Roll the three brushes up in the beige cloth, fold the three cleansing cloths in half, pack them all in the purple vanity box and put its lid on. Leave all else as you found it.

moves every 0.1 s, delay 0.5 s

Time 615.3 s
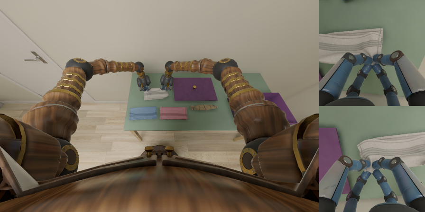C563 R515719416490600501429493570014t500481675i515499674m500515674r485499675e583596347 L467720414510600500430507429009t500517676i510499673m500488673r487501674e404593345 E500562

R501489493 L501489493500500499500
R501492494499500501500 L500492495
R501495496m500480487 L500495497500500499500
L500497498
R500498499
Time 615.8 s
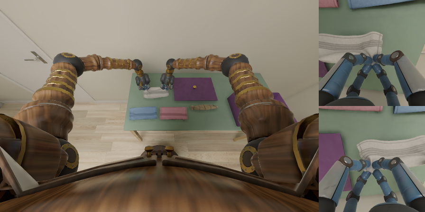C563 R515710411488599500430491571014t500481676i515499674m500515675r485499675e590589348 L466711410513599500430509429009t500517676i510499673m500488673r487501674e397586344 E500562

hold
hold
hold
hold
hold
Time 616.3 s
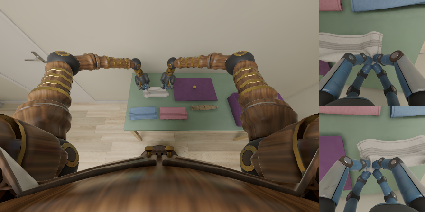C563 R515707409486599500430490571014t500481676i515499674m500515675r485499675e593587347 L466708408514599500431510429009t500517676i510499673m500488673r487501674e394583344 E500562

R500500499
hold
hold
hold
hold
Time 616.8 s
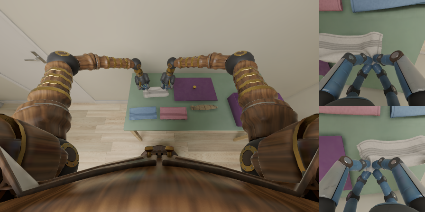C563 R515707409486599500430491571014t500481676i515499674m500515675r485499675e593586347 L466708408514599500431510429009t500517676i510499673m500488673r487501674e394583343 E500562

hold
R501499499
hold
hold
hold
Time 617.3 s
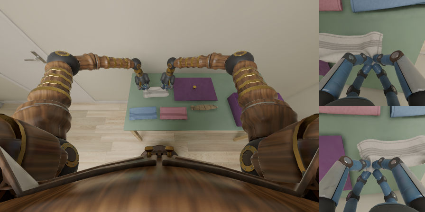C563 R515707409486599500430491571014t500481676i515499674m500515675r485499675e592587347 L466708408514599500431510429009t500517676i510499673m500488673r487501674e394583343 E500562

hold
hold
hold
hold
hold
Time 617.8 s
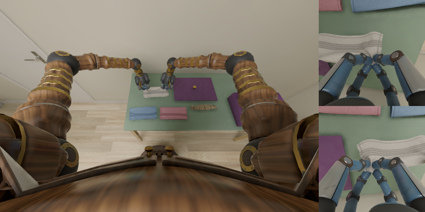C563 R515707410486599500430491571014t500481676i515499674m500515675r485499675e592587347 L466708408514599500431510429009t500517676i510499673m500488673r487501674e394583343 E500562

hold
hold
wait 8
R501497497 L502497497
R503494495 L503494496499500500500
R505491492499500500500 L505490493
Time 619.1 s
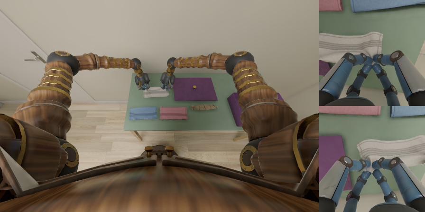C563 R515707410486599500430491571014t500481676i515499674m500515675r485499675e592587347 L466708408514599500431510429009t500517676i510499673m500488673r487501674e394583343 E500562

R507488490 L507487491499501500500
R509485488499499501500 L508485488
R510483486 L510484486499500500500
R512482484498500500500e513488497 L511482485498500500500e503489503
R512481483e513486497 L512481484
R512482483498500500500e515488495 L512482483498500500500
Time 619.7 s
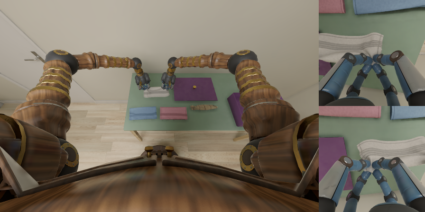C563 R516705407487599499430491571014t500481676i515499674m500515675r485499675e595585347 L468705406514599499430509429009t500517676i510499673m500488673r487501674e393582343 E500562

R513483482498500500500 L513483483
R513485482498500500500 L513485483498500500500
R514487483498500500500 L513487482
R514489482497499500500 L514489482498501500500
R515490481 L515490482498501500500
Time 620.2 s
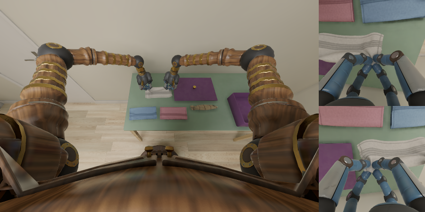C563 R522696400486599498429492570014t500481676i515499674m500515675r485499675e604578345 L474696399514599497430508429009t500517676i510499673m500488673r487501674e392575344 E500562

R517491479498500500500e515492492 L517491479498500500500e508496504
R519491477497500500500e515491492 L519491476497500500500e511496505
R521491475497499500500 L521491475497501500500e511497505
R523491473497499500500 L522491474497501500500e512499505
R523492473497500500500 L523491473e512500505
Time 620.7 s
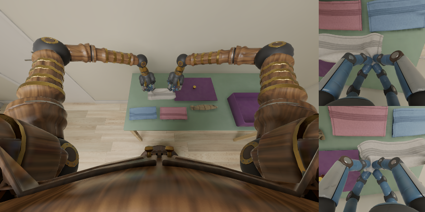C563 R529689390486599494429494570014t500481676i515499674m500515675r485499675e614572341 L481689390514599494430506429009t500517676i510499673m500488673r487501674e392570345 E500562

R522492473497500500500 L523492473498500500500e513501505
R522493473497499500500 L522493473497500499500e513500505
R521493475497499499500 L521493475497501499500
R519494477497500499500 L519494477497501500500r518499488
R517494480497500500500 L517493479
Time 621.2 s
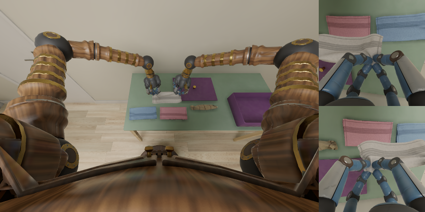C563 R540684377486599490429497570014t500481676i515499674m500515675r485499675e626566334 L492685377514599490429502429009t500517676i510499673m500488673r487501674e396567347 E500562

R515495482497500500500 L515495482498500500500
R512496484 L512496485498500499500
R508497489498499500500 L508497489498500499500
R504498493498499500500 L504498492
L501499496499500500500
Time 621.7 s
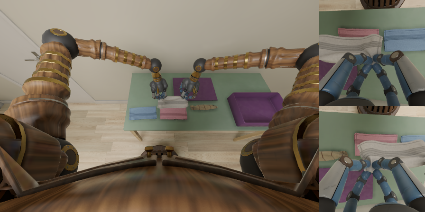C563 R552681364486598486428500570014t500481676i515499674m500515675r485499675e637561324 L504681364514598486429500430009t500517676i510499673m500488673r487501674e403565350 E500562

R499499498499500499500
hold
hold
hold
hold
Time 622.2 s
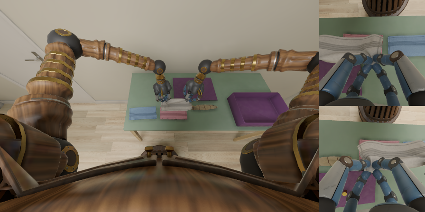C563 R557679359486598483428501569014t500481676i515499674m500515675r485499675e642560319 L509679358514598483429498430009t500517676i510499673m500488673r487501674e406566351 E500562

L498499498
R498499499
hold
hold
hold
